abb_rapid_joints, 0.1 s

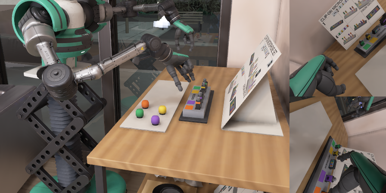R joints 49 38 -39 103 60 -62 -48, 578 -103 965, 53 -6 -84, 18 98 5, 96, tips 15 -12 123, 24 104 125, 6 106 125, -10 40 66, -21 39 60. L joints 96 73 -86 116 -109 64 -143, 514 256 1026, 0 0 -100, -98 17 0, 28, tips 15 -17 124, 15 -77 125, 7 -43 74, -10 -40 66, -22 -39 60. Torso joints 270. Base. Camera 742 -1196 1312, -27 90 -34, 96 28 -1
T_ROB_R: MoveAbsJ [48.6,38.1,-39.3,102.9,60.0,-61.7,-48.2], vmax, fine, tool0;
T_ROB_R: g_MoveTo 96.0;
T_ROB_R: Set_thumb [15.1,-11.8,123.1];
T_ROB_R: Set_index [23.6,103.8,125.0];
T_ROB_R: Set_middle [6.4,105.9,125.4];
T_ROB_R: Set_ring [-9.7,40.2,65.9];
T_ROB_R: Set_little [-21.4,39.4,59.6];
T_ROB_L: MoveAbsJ [96.5,72.6,-85.7,115.5,-109.1,63.8,-142.7], vmax, fine, tool0;
T_ROB_L: g_MoveTo 28.5;
T_ROB_L: Set_thumb [15.4,-16.8,124.2];
T_ROB_L: Set_index [14.7,-77.2,125.2];
T_ROB_L: Set_middle [6.5,-43.3,74.3];
T_ROB_L: Set_ring [-9.7,-40.3,66.0];
T_ROB_L: Set_little [-21.7,-38.6,59.8];
Set_torso [269.7];
Set_base [0.0,0.0,0.0];

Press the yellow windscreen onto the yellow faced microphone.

T_ROB_R: MoveAbsJ [48.3,39.0,-38.5,103.4,61.3,-63.0,-47.0], vmax, fine, tool0;
T_ROB_R: g_MoveTo 90.8;
T_ROB_R: Set_thumb [15.1,-1.8,124.1];
T_ROB_R: Set_index [23.6,97.8,125.0];
T_ROB_R: Set_middle [6.4,99.9,125.4];
T_ROB_R: Set_ring [-9.7,40.3,66.1];
T_ROB_R: Set_little [-21.3,38.9,59.8];
T_ROB_L: MoveAbsJ [96.5,72.6,-85.7,115.6,-109.1,63.8,-142.6], vmax, fine, tool0;
T_ROB_L: g_MoveTo 28.2;
T_ROB_L: Set_thumb [15.5,-16.9,124.2];
T_ROB_L: Set_index [15.2,-76.8,125.2];
T_ROB_L: Set_middle [6.5,-43.3,74.4];
T_ROB_L: Set_ring [-9.7,-40.3,66.1];
T_ROB_L: Set_little [-21.3,-38.6,59.0];
